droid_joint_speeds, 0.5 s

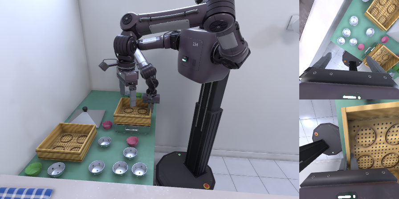R joints 79 37 -112 122 -70 -23 113, 306 -120 116, 0 0 -100, 86 -51 0, 8. L joints 127 18 -127 80 -73 39 147, 560 136 396, 0 0 -100, 0 -100 0, 110. Torso joints 850. Base. Camera 764 715 715, -41 -78 -47, -89 46 3

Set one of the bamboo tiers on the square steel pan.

[-0.02, -0.01, -0.01, -0.03, 0.02, -0.02, -0.02, 1.00, 0.00, 0.00, 0.00, 0.00, 0.00, 0.00, 0.00, 0.00, 0.000, 0.000, 0.000, 0.000]
